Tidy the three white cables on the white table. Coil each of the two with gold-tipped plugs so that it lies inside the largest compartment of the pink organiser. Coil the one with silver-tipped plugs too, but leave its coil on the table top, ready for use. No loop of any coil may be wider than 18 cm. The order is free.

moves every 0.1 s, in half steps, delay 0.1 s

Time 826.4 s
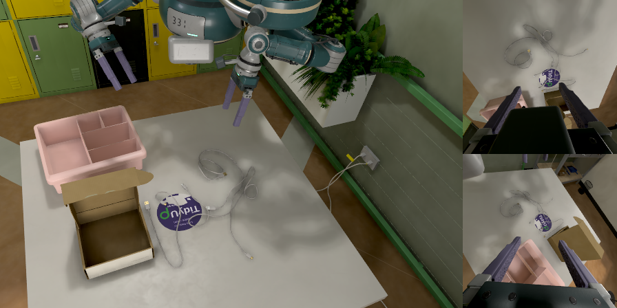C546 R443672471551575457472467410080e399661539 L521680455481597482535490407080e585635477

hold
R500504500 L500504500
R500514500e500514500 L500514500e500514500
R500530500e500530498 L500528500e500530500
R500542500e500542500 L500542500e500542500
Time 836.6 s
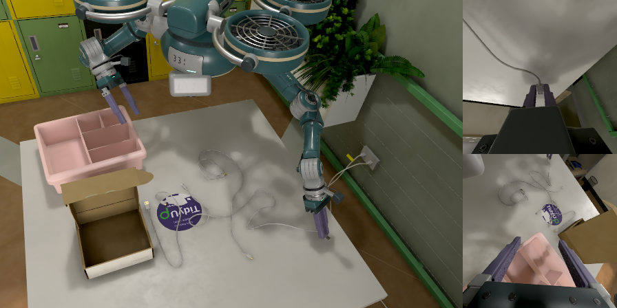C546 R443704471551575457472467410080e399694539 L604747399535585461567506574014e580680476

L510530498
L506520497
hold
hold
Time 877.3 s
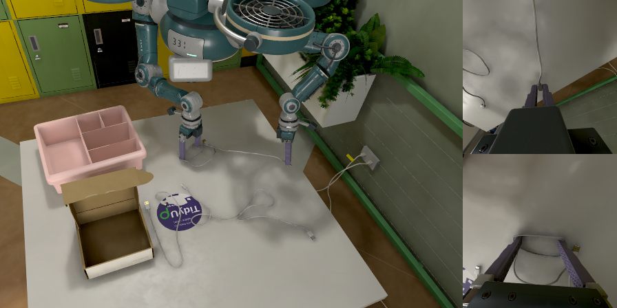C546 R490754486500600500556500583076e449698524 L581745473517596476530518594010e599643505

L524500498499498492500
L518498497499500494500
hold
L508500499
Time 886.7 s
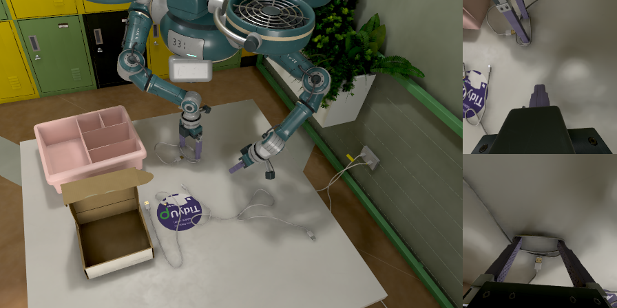C546 R490754486500600500571500430075e440673499 L528747460455586523568516571000e584658476

hold
hold
hold
hold
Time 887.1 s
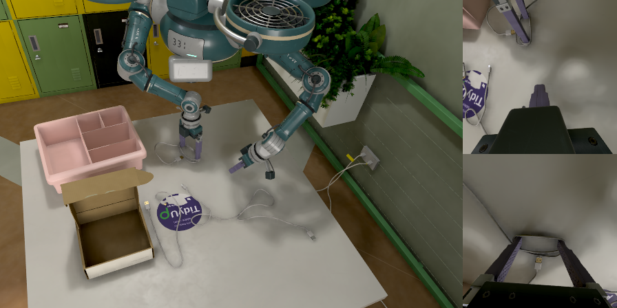C546 R490754486500600500571500430075e440673499 L528747460455586523568516571000e584658476

hold
R500500500500526500500 L500486500500500500510
R500500500500552500500 L500472502500500500509
R500502500500564500500 L505466505499496496500
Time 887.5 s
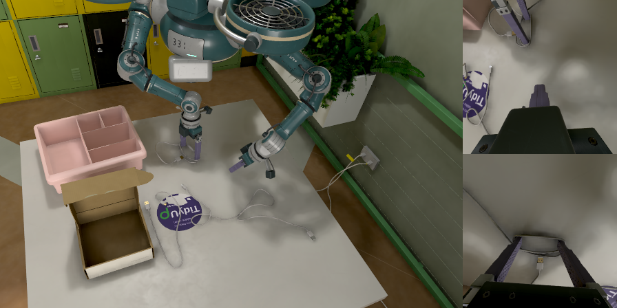C546 R490754486500600500562500421075e440673499 L528745460455586523568516571000e584658476

R500502500500564500500 L509468515501490494513
R500500500500564500500 L515472524500484490500
R500500500500564500500 L518478531499478486509
R500500502500564500500 L523490538501472482500
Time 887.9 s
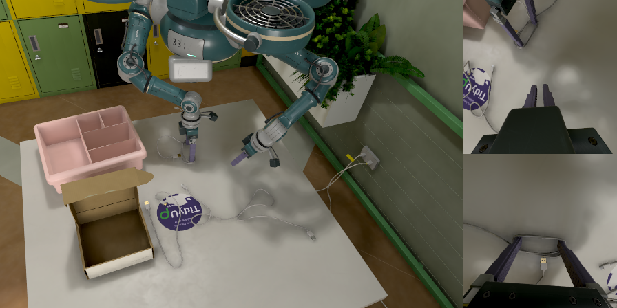C546 R490754486500600500519500402075e440676501 L531739464459589519562513577015e589653481

R500500500500564500500 L529500547500466478504
R500502502500564500500 L532504553500464478500
R500500500498564500500 L532504551500464478503
R500500500500564500500 L531504547500466478500
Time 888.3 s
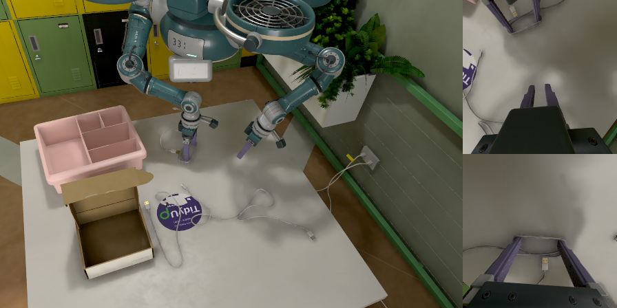C546 R490754486500600500477500403075e440678502 L536738472468594511546506589021e594649489

R500500500500564500500 L526504542500470480500
R500502500500566500500 L521502535499474484500
R500500500500560500500 L517502525500480488500
R500500500500538500500 L509500515501488494500
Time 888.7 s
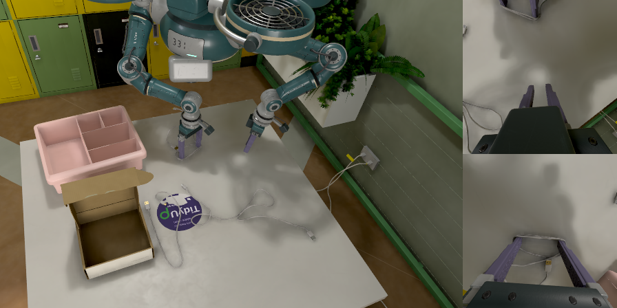C546 R490754486500600500431500428076e439681504 L542739482481598504524501597024e595646493

L503500506502496498503
hold
R500500500
hold
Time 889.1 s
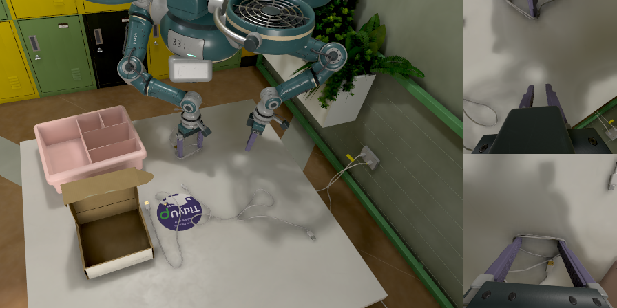C546 R490754486500600500423500436076e439682505 L543739483483598504521500598024e596646494

hold
hold
hold
hold
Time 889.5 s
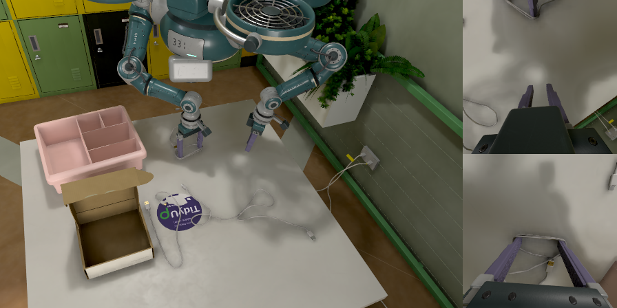C546 R490754486500600500423500436076e439682505 L543739483483598504521500598027e596646494

hold
hold
hold
hold
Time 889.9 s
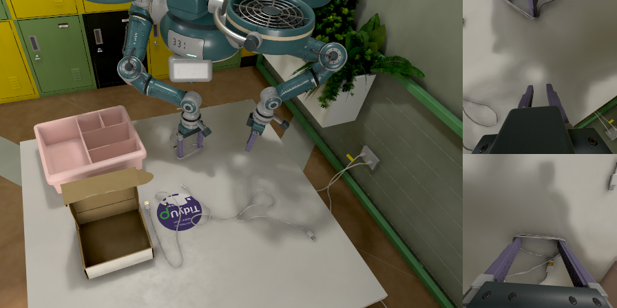C546 R490754486500600500423500436076e439682505 L543739483483598504521500598027e596646494

hold
hold
hold
hold
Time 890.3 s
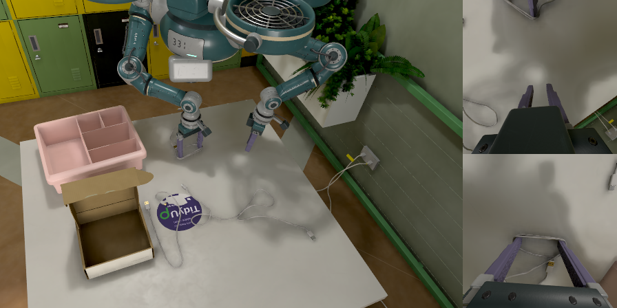C546 R490754486500600500423500436076e439682505 L543739483483598504521500598027e596646494

hold
hold
hold
hold
